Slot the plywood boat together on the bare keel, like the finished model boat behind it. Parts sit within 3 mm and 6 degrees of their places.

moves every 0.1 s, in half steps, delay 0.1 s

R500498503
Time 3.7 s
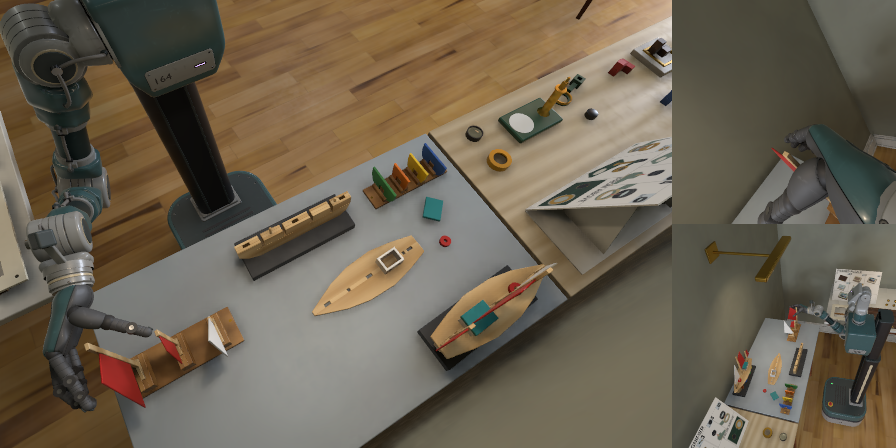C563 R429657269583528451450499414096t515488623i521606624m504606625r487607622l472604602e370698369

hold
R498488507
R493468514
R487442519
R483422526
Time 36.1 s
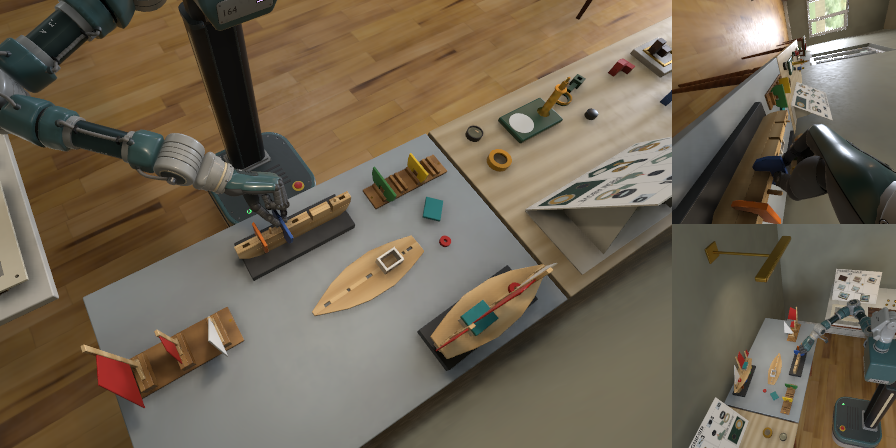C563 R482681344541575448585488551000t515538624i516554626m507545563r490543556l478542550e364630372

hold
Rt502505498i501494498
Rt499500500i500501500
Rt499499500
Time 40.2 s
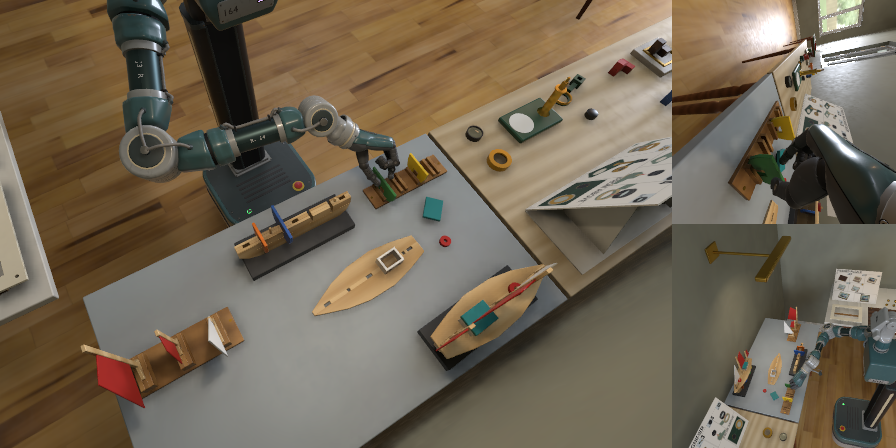C563 R539692377537576447586494551010t515528624i515565626m506544574r490540566l479539560e424655363

hold
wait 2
R500500503t499504501i500494500
hold
Rt500504500i501494500
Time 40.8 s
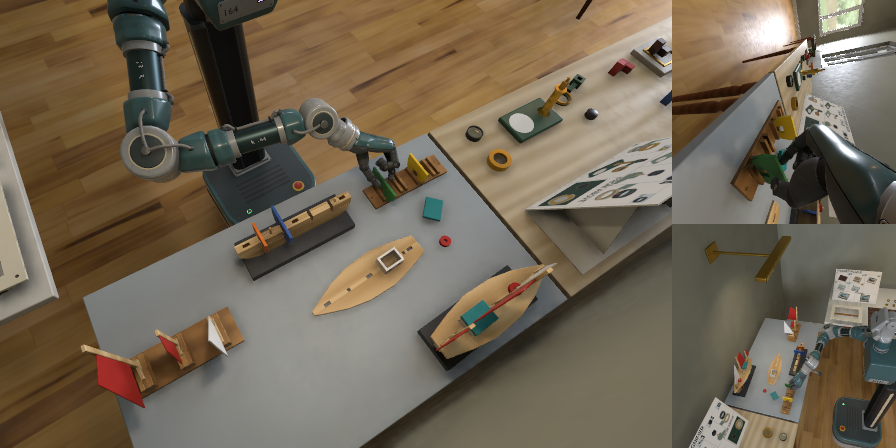C563 R539692377537576447586494552010t515529624i515564626m506544574r490540566l479539560e424656363

Rt500506500i501494500
Rt501506500i501494500
Rt500505500i500494500
Rt500506499i500495499
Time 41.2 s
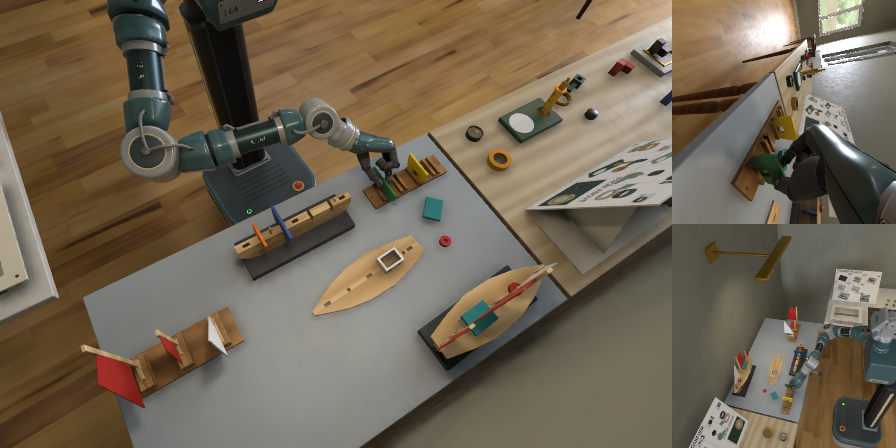C563 R539693377537576447586494552000t515535625i516556626m506544574r490540566l479539560e424656363

Rt500503499
Rt501508497i502492497m500500499r500500498l500500499
Rt501512496i502488495m500500497r500500497l501500497
R500496503i502488495
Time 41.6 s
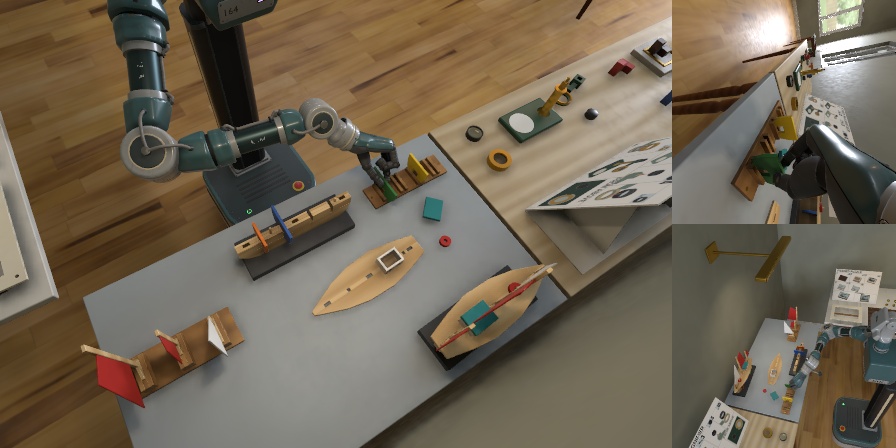C563 R539693377537576447586494552000t515537625i516554626m506544574r490540566l479539560e424656363

R500494503t501512496i502488495m500500497r500500497
R501488502i502488496m500500497r500500497l501501497
R501482502m500500497
R500476503m500500497r500500497
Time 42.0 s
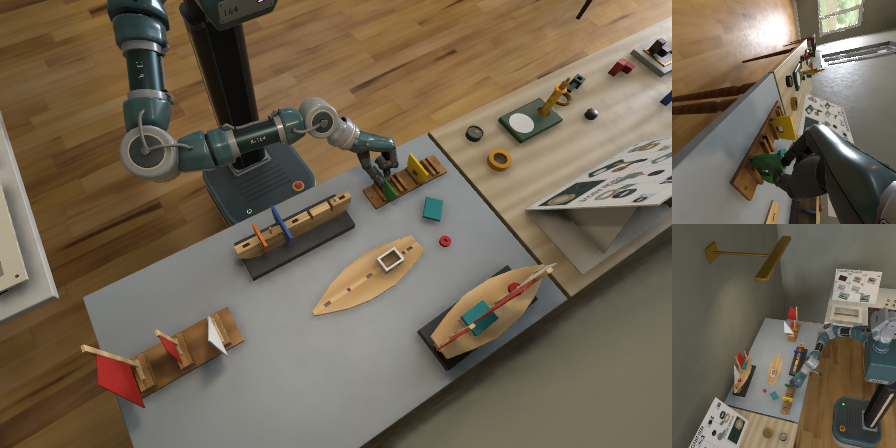C563 R539692377537576447586494551000t515538624i517553626m506544570r490540562l479539556e424655363

R500474503m500500497r500500497l500500498
R496470498
R491464492m500500497r500501497l500500498
R477452480
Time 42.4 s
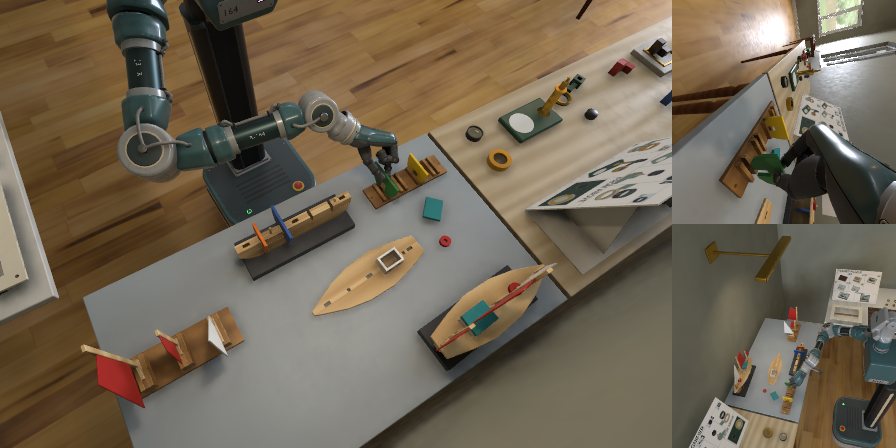C563 R539686377537576447586494552000t515538624i516553626m506544566r490540559l479540553e424653362

R464440465502500499500m500500497l500501499
R452432454
R442432450m500501498r499501499l500501499
R432438448
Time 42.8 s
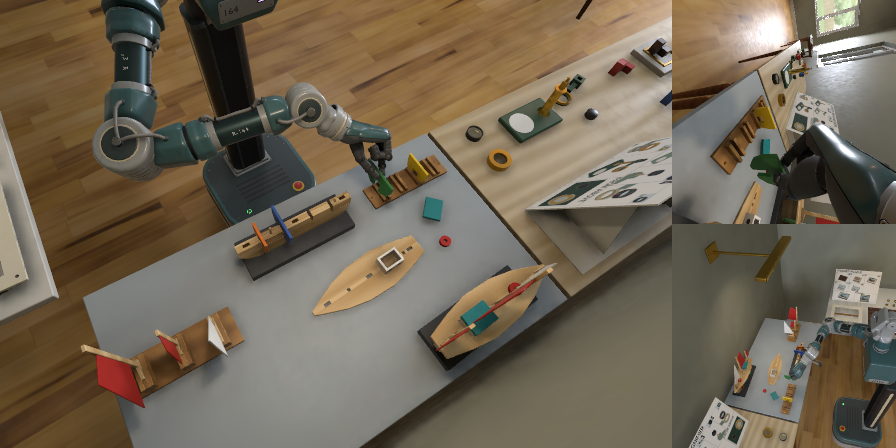C563 R532676370537577448586493551000t515537624i516553626m506544563r491541557l479541552e416645358

R423448448e410446494
R414464451500500497500r500502499l500501499
R407482454
R409500463
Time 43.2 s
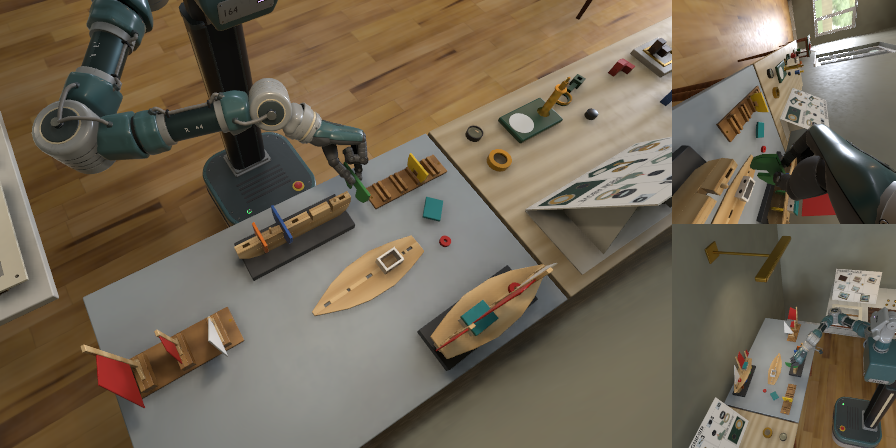C563 R515664358539576448585492551000t515537624i516553626m506545562r490543556l478542551e393634358

R417514472
R435522480
R453524488
R472524495
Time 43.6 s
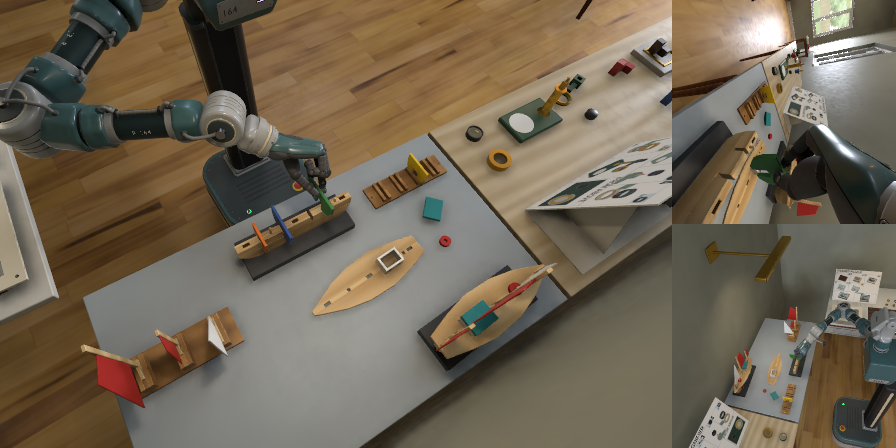C563 R500667352539576448585492551000t515537624i516553626m506545562r490543555l478542550e380632362

R489526499
R498522501
hold
hold
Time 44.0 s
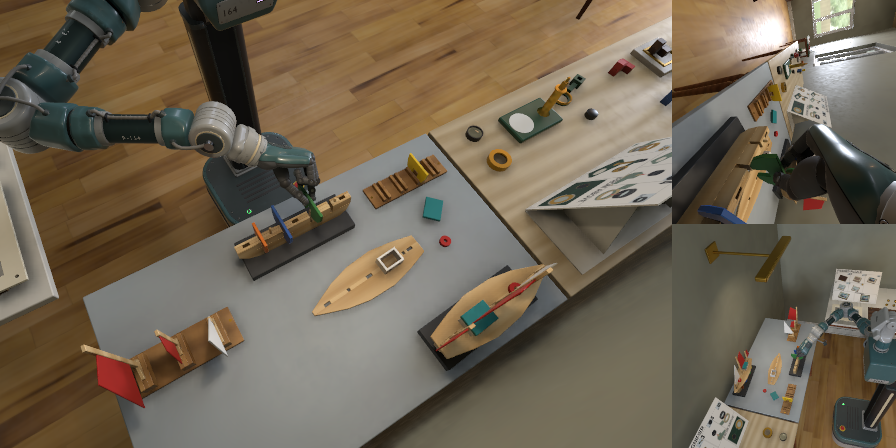C563 R496672351539576448585492551000t515537624i516553626m506545562r490543555l478542550e377633364

hold
R498502504502502496500
R495506504505504493500
R497510503505504493500
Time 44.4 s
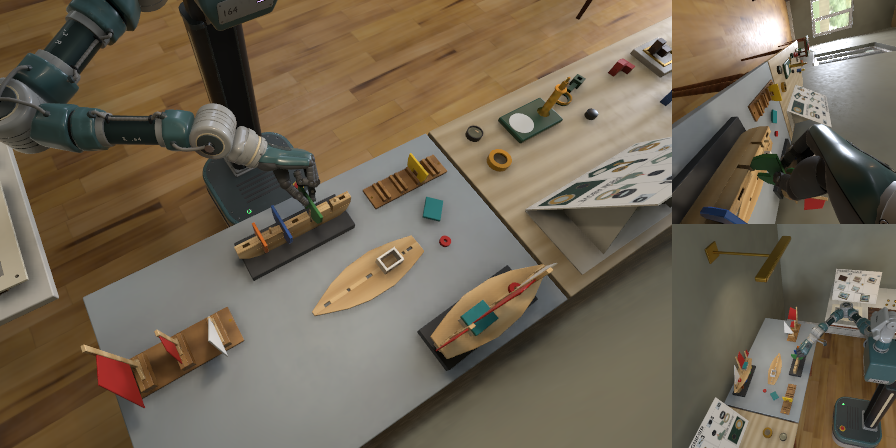C563 R496672351539576448586490550000t515537624i516553626m506545562r490543555l478542550e376633364

R500514503
R503518503
R501524504
R500526503
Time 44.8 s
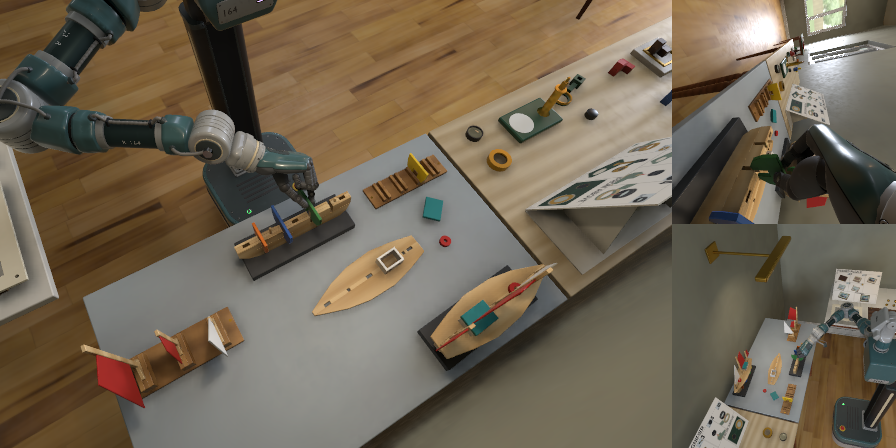C563 R496676352540576449586487549000t514538624i516553626m506545562r490543555l478542550e375635365

R500526503
R501520502
R500516503
R500512503t503511496
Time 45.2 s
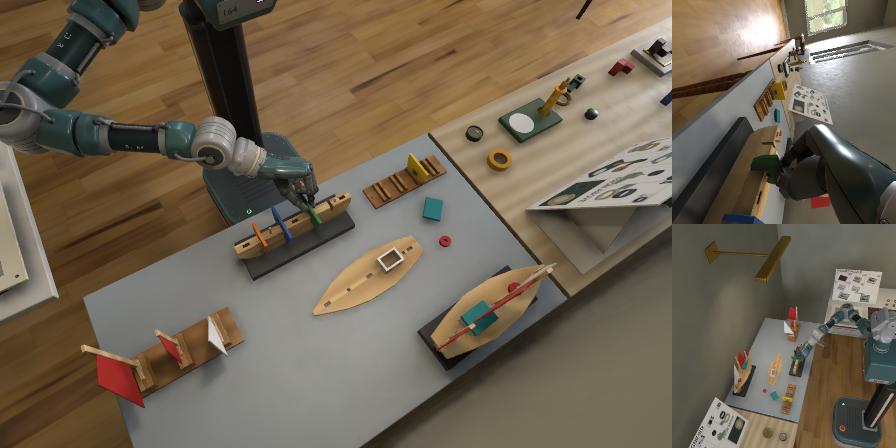C563 R496679352541576449586487549000t514538624i516553626m506545562r490543555l478542550e375636366

R500512503
R501512502
R501512502
hold
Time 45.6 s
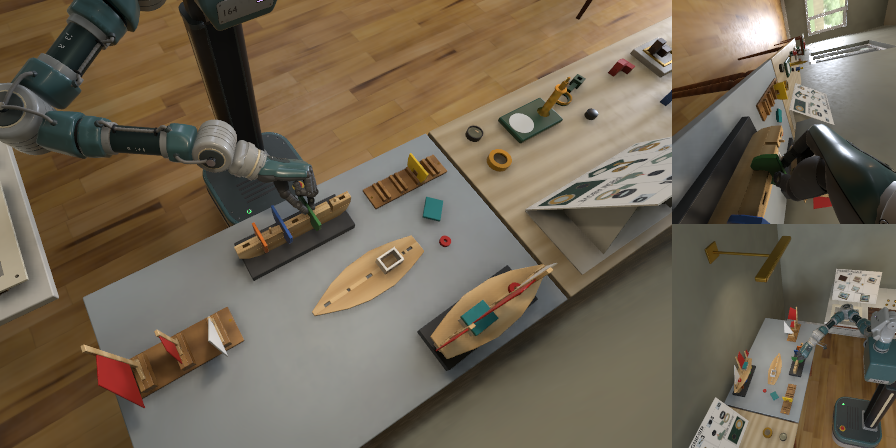C563 R496681352541576449586487549000t514538624i516553626m506545562r490543555l478542550e375637366

R500506503
hold
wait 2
Rt502506499i501494498
Rt500501500i500499500
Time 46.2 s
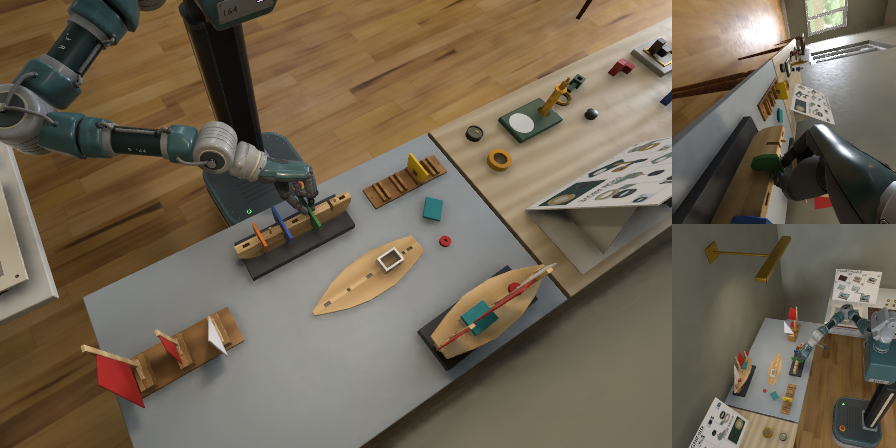C563 R496682352541576449586487549000t514538624i516553626m506545562r490543555l478542550e376637366

Rt500499500i500501500
Rt500498500i500502500
Ri500502499
Rt500497500i499503500
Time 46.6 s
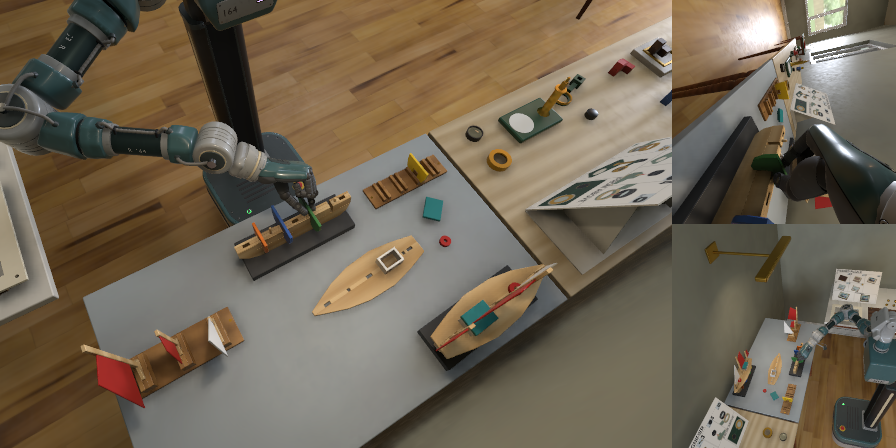C563 R496682352540576449586487549000t514536624i516555626m506545562r490543555l478542550e376637366

Rt501490500i499510499m500499504r500498504l500499503
Rt501489500
Rt501489500i499507500m500499508r500498507l501498506
Rt502491500m500500505r500500504l500499503
